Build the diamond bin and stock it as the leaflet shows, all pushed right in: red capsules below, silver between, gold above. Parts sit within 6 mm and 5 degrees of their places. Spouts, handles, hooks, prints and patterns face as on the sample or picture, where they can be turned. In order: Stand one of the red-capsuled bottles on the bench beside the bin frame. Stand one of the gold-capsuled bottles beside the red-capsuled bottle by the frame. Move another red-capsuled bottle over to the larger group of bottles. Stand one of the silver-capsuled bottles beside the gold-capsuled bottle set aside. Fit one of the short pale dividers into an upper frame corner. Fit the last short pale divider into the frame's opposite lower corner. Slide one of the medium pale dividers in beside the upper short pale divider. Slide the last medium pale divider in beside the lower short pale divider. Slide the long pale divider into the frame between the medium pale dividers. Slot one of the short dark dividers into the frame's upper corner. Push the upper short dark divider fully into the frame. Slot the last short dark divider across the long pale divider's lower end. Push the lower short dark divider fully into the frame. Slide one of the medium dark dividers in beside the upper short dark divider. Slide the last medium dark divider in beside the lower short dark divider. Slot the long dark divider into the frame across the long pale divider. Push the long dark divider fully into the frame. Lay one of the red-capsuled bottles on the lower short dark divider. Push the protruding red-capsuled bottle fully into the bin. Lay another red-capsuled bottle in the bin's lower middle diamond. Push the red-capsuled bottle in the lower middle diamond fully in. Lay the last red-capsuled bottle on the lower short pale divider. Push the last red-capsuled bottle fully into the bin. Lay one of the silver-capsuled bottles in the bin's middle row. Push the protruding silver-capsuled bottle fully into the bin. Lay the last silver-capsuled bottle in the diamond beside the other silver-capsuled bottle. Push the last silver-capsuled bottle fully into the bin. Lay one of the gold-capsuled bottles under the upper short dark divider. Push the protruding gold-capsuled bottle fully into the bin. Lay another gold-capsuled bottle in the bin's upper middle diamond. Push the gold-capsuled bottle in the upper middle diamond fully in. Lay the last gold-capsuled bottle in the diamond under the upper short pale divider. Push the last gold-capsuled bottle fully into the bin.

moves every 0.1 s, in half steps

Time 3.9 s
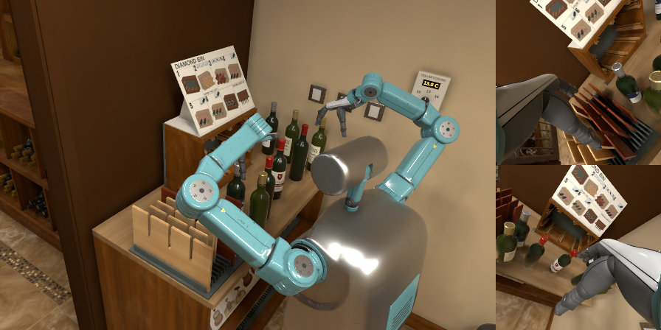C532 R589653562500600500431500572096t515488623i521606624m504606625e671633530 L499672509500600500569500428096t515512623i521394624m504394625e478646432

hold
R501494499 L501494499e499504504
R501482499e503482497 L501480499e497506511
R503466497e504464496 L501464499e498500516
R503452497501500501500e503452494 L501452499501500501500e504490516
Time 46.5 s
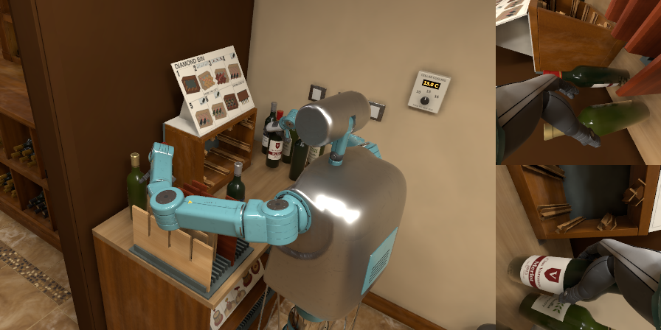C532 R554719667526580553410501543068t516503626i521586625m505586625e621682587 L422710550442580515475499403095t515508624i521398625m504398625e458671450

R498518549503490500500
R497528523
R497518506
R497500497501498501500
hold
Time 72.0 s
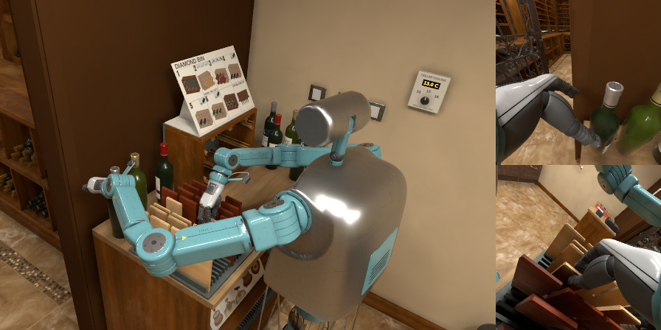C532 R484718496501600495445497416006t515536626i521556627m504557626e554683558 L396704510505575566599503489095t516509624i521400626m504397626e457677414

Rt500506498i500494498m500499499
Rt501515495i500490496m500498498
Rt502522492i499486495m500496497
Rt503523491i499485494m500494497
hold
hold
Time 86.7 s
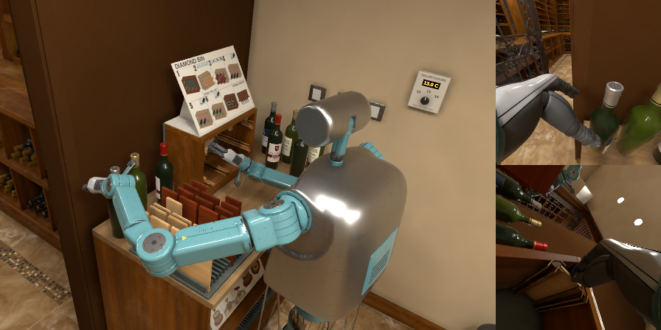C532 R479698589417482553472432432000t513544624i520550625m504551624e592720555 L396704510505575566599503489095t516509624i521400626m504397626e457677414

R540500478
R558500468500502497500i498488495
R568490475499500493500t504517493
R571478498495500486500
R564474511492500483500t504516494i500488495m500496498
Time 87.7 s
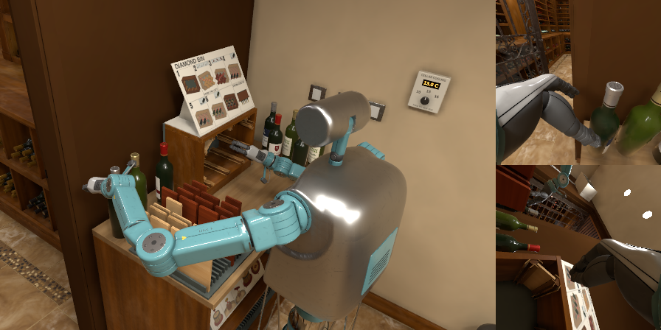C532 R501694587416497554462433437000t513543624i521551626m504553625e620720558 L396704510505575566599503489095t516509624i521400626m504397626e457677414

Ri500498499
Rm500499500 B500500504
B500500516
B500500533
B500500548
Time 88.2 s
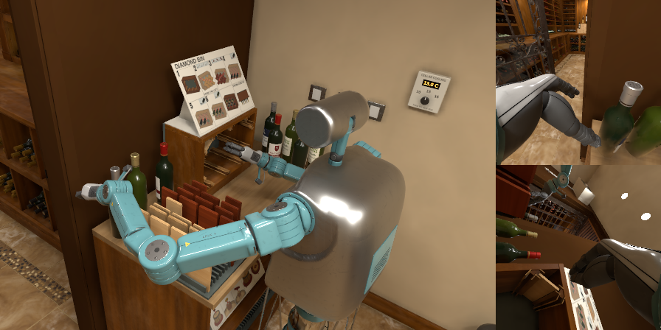C532 R493694581412497548467433434000t513543624i522551626m504553625e615720560 L393704498500575566600503496095t516509624i521400626m504397626e460677408

B500500558
B500500563
B500500563
B500500558
Rt501502499 B500500548
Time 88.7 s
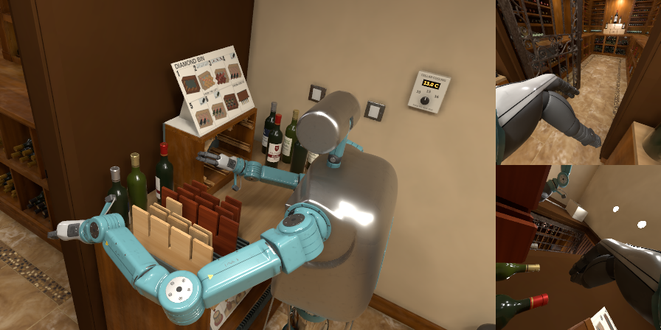C532 R468694557404497526483433428000t513543624i522551626m504553625e591720566 L390704453485575565598503519095t516509624i521400626m504397626e476677382

B500500534
B500500517
hold
hold
hold
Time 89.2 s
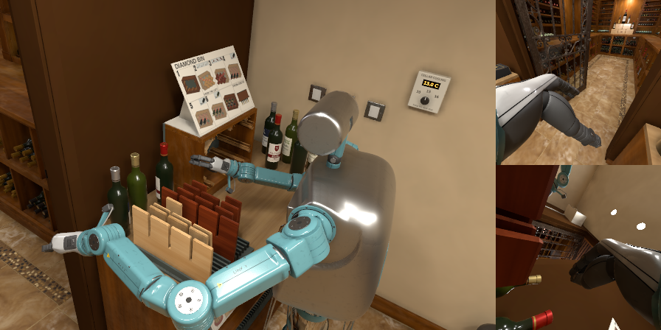C532 R464694552402497522486433427000t513543623i522551626m504552625e585720566 L391704445482575564597503524095t516509624i521400626m504397626e481677375

hold
R500500497
R499502490500500492500t501501500i501500500m500501500
R496504482502500482500t501494500i501506500m500505500
R493504470502498473500t501488500i501514501m500509500
R489508460502498467500t501487500m500510500
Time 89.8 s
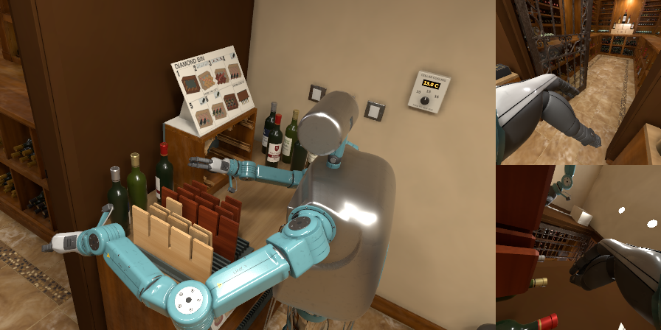C532 R463695548403508521478436427003t514538623i523556626m504557625e584717570 L391704445482575564597503524095t516509624i521400626m504397626e481677375

R488508456502500465500i499509500
R488508456502500462500
R486508457502498462500t500499501i499500500
R484508460502500462500i499499500
R478508463499500462500t501501501
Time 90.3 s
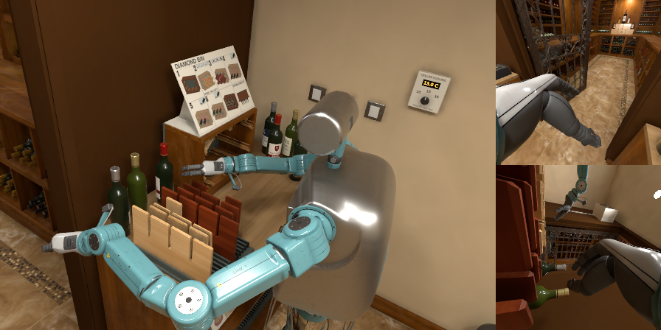C532 R459698537411540522458448426020t514529624i522564626m504564625e573705580 L391704445482575564597503524095t516509624i521400626m504397626e481677375

R475504463499500462500
R478502469499498462500
R482500473496496462500
R485500479496494462500
R485498479498492463500
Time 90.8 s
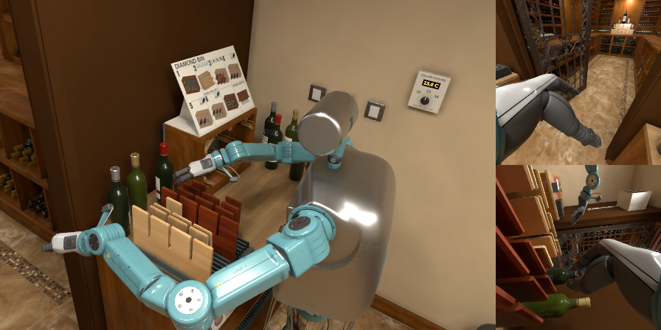C532 R455700528430569519444464425019t515530625i521564626m504564625e556692581 L391704445482575564597503524095t516509624i521400626m504397626e481677375

R486498480495490463500
R487498481495490463500
R490498481495490463500
R490498481495490463500
R489500483495490463500
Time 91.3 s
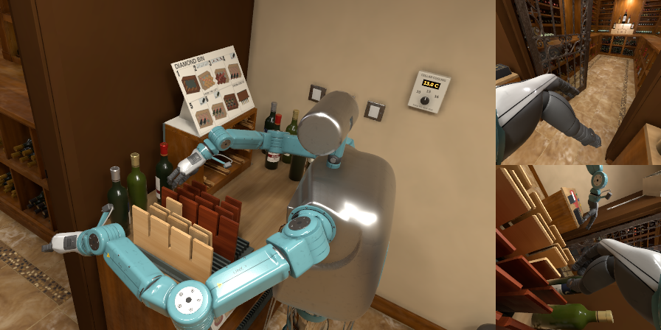C532 R452701523456589511442482421019t515530625i521564626m504564625e543679578 L391704445482575564597503524095t516509624i521400626m504397626e481677375

R489500483496490465500
R489506483495490466500
R490516481496492467500
R493532487497494477500
R496542493499498490500
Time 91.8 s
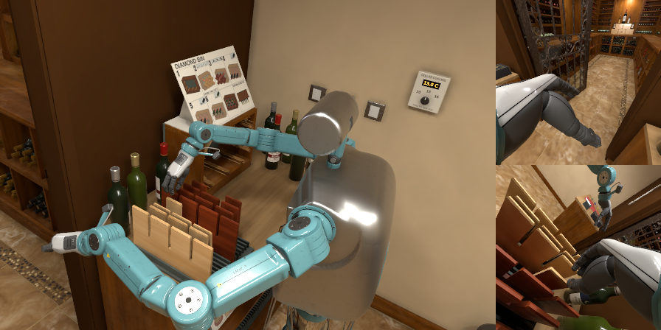C532 R451705518484599506445496416019t515530625i521564626m504564625e532674568 L391704445482575564597503524095t516509624i521400626m504397626e481677375

R499530499499500496500
R500510500
hold
hold
hold
R501512499501500501500
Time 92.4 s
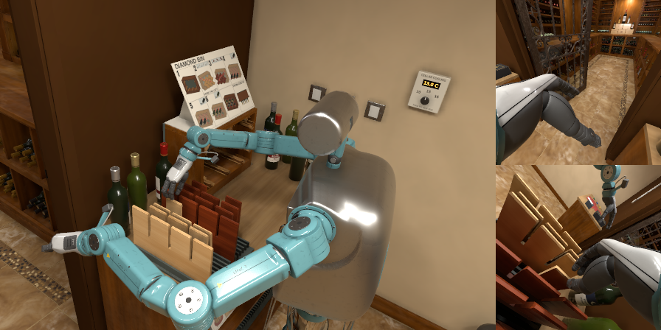C532 R451709518486599505445496416019t515530625i521564626m504564625e532676567 L391704445482575564597503524095t516509624i521400626m504397626e481677375

R501526496
R501532496
R500532497
R499530499500498500500
R500528500
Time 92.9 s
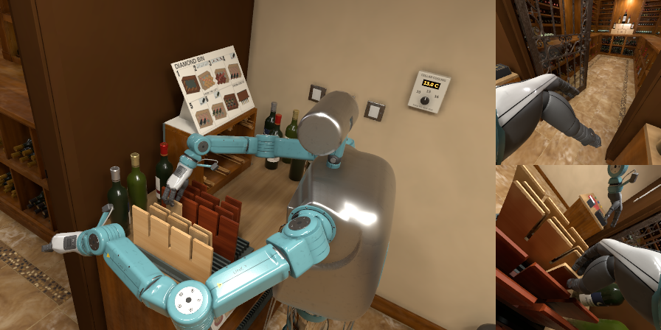C532 R451716517485599506446497416019t515530625i521564626m504564625e533680566 L391704445482575564597503524095t516509624i521400626m504397626e481677375

R500518500
R500506500
hold
hold
Rt500506500i500493500m500496501
hold
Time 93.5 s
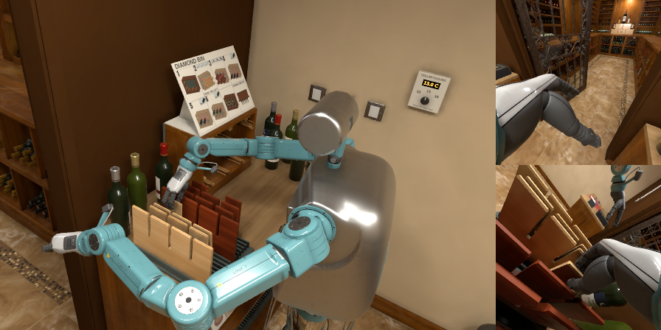C532 R451718517485599505446497416017t515531625i521562626m504563625e533681566 L391704445482575564597503524095t516509624i521400626m504397626e481677375

Ri500493499m500495500
Rt500506499i500492499m500494499
Rt500501500i500498500m500494500
Rm500495500
Rt500505498i500496498m500500499
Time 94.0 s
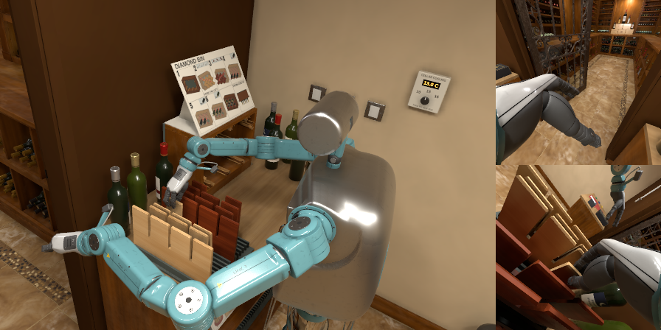C532 R451718517485599505446496416007t515534625i521556626m504555626e533681566 L391704445482575564597503524095t516509624i521400626m504397626e481677375

Rt501514496i499491497m500499498
Rt502521492i499487495m500496497
Rt502521492i499486494m500494497
Ri499485494
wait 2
R500476500
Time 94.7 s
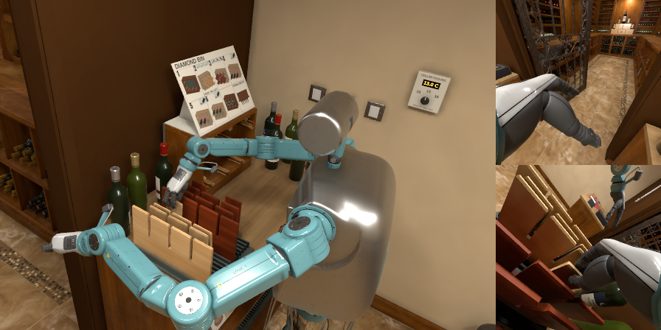C532 R451718517485599505446496416004t515537624i522555626m504556625e533681566 L391704445482575564597503524095t516509624i521400626m504397626e481677375

R500452500
R500432500
R501422499
R499410499
R500404500
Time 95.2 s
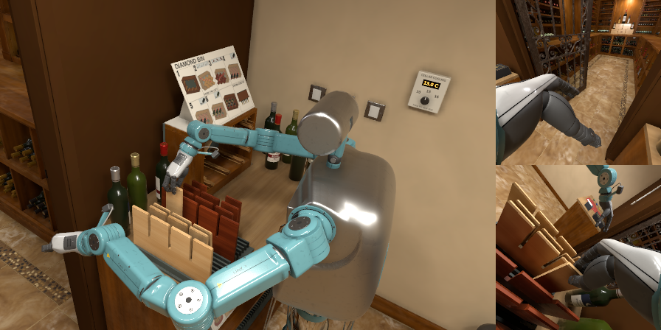C532 R451700517485599505446496416004t515537624i522555626m504556625e530672566 L391704445482575564597503524095t516509624i521400626m504397626e481677375

R500398500
R500394500e486434491
R500390500e486426489
R504390501
R517396509504496501500
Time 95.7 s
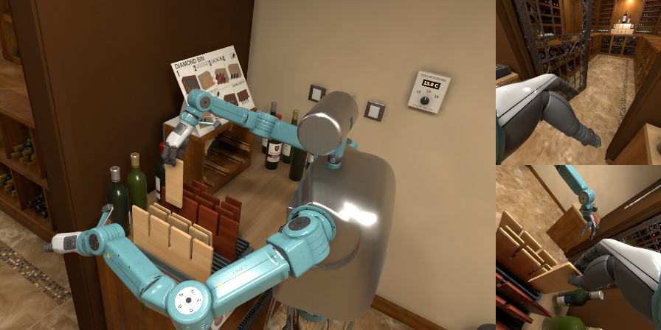C532 R451671518485599505446497416004t515537624i522555626m504556625e527655564 L391704445482575564597503524095t516509624i521400626m504397626e481677375

R537408517510492507500
R562442532517486514500
R584480543522482517500
R593508549522480517500
R596522549522478517500
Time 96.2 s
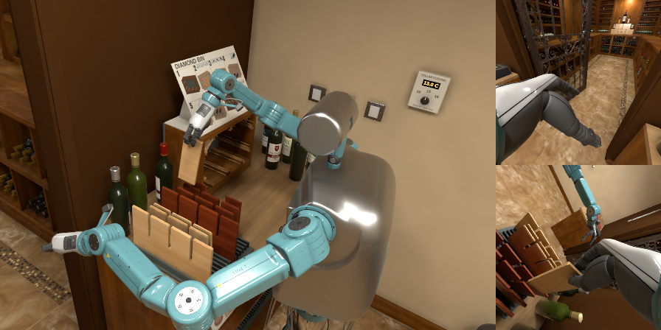C532 R468659527471594518457504410004t515537624i522555626m504556625e537651576 L391704445482575564597503524095t516509624i521400626m504397626e481677375

R594530548525476517500
R593532549525478517500
R593534552525478514500e594522559
R591538556527478513500
R584544560528478509500
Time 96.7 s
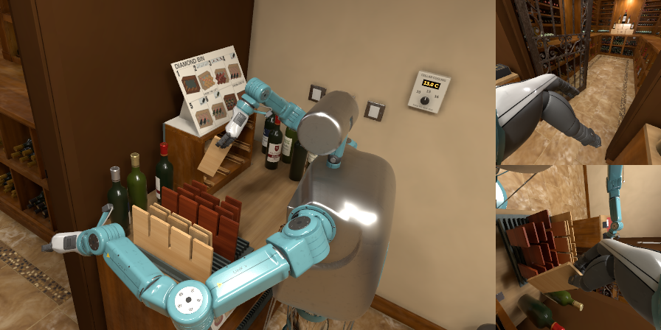C532 R492666542451582531475521405004t515537624i522555626m504556625e560658593 L391704445482575564597503524095t516509624i521400626m504397626e481676375

R578552563530478505500
R568554567531478500500
R561558569531480498500
R554562570533484493500
R544564571534486489500
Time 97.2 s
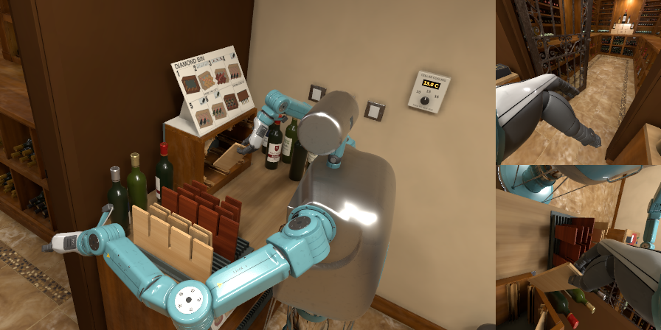C532 R510681560443570543492547412004t515537624i522555626m504556625e588662599 L391704445482575564597503524095t516509624i521400626m504397626e481676375

R533566571534486486500
R526566570533488485500
R523566570533490485500
R522566568533490485500
R523566564534490483500
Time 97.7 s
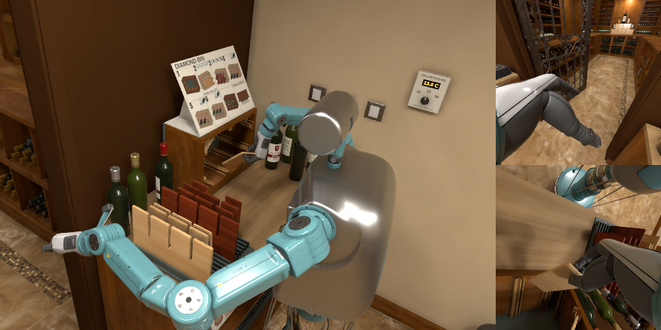C532 R517699580446562557509572431004t515537624i522555626m504556625e600663598 L391704445482575564597503524095t516509624i521400626m504397626e481676375

R526562561533490485500
R529560558534488486500
R532558556533486488500
R536554551533486488500
R540550550533484491500
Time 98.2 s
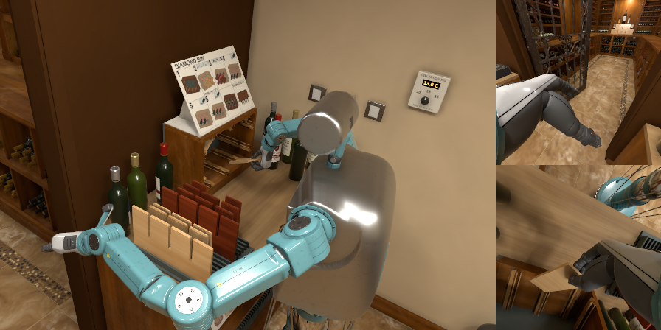C532 R525715597446549568526587458004t515537624i522555626m504556625e607663597 L391704445482575564597503524095t516509624i521400626m504397626e481676375

R542548546533482491500
R545546543531482492500
R548544540531482492500
R550540537530480493500t503520492i498485493m501494497
R552536536530478493500
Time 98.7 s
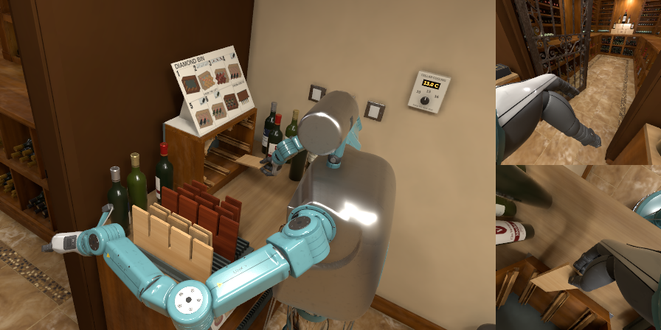C532 R537727608436533570537592491004t515537624i522555626m504556625e616659595 L391704445482575564597503524095t516509624i521400626m504397626e481676375

R552536536531478495500
R552536536531478495500
R552536536530478493500
R553534535530478493500
R552534533528478495500
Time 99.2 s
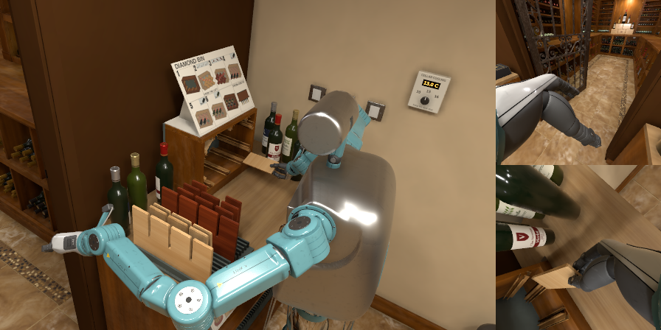C532 R551736618424518562541588525004t515536625i523554625m505556624e621655593 L391704445482575564597503524095t516509624i521400626m504397626e481676375

R550534535528476495500
R552534536531476495500
R550534535531478495500
R542532534528480495500
R522524534521484496500
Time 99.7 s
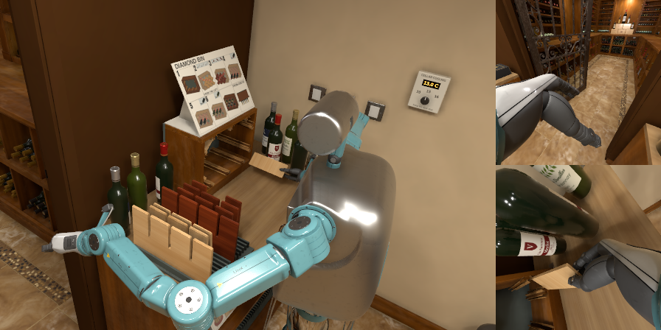C532 R564745627413507548537575556004t515536625i523554625m505556624e620659593 L391704445482575564597503524095t516509624i521400626m504397626e481676375

R502516531514490497500
R496508518
hold
hold
hold
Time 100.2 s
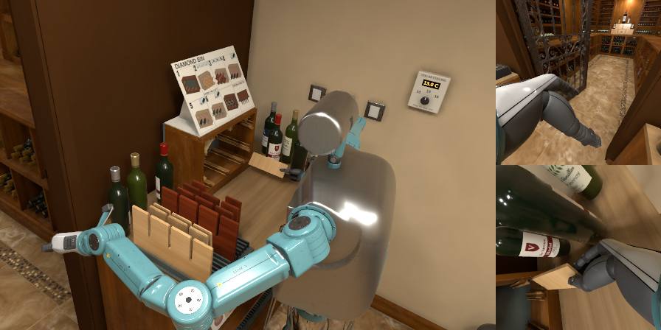C532 R564747631411505545535571562004t515536625i523554625m505556624e619662594 L391704445482575564597503524095t516509624i521400626m504397626e481676375

Rt504521492i497486494m500495498
hold
hold
R493500504496498504500
R487500510493498507500
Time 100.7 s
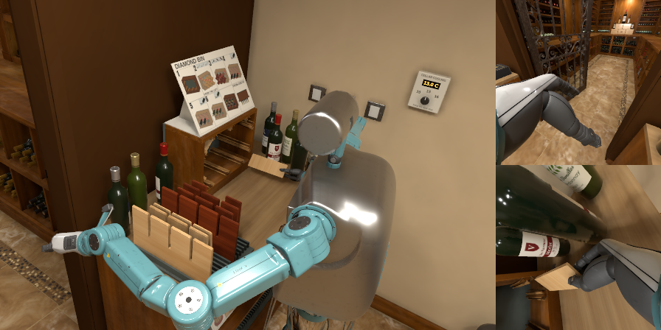C532 R564747631410505544534572561004t515536625i521554625m504555624e619662594 L391704445482575564597503524095t516509624i521400626m504397626e481676375

R486500514491498508500
R487500513491498508500
hold
hold
hold
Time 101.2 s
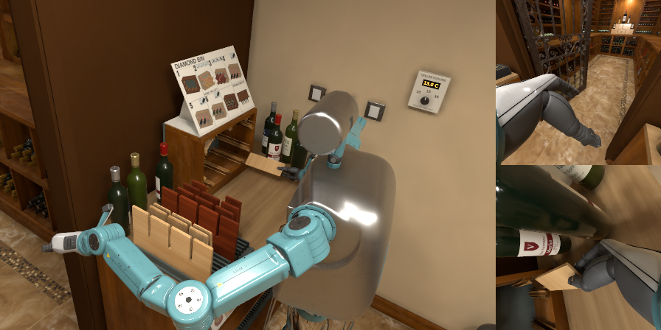C532 R561747634410503543529577557004t515536625i521554625m504555624e619662594 L391704445482575564597503524095t516509624i521400626m504397626e481676375

R500500500
hold
hold
R500500500504500501500
R499500499510500502500
R499502499513502502500
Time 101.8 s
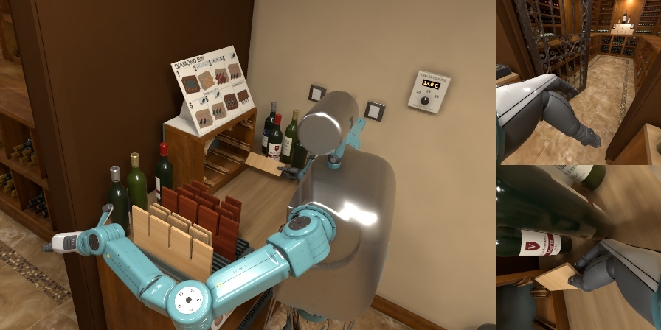C532 R561747633410501543529575560004t515536625i521554625m504555624e619663594 L391704445482575564597503524095t516509624i521400626m504397626e481676375

R500502500511502500500
hold
hold
R500498500501500501500
hold
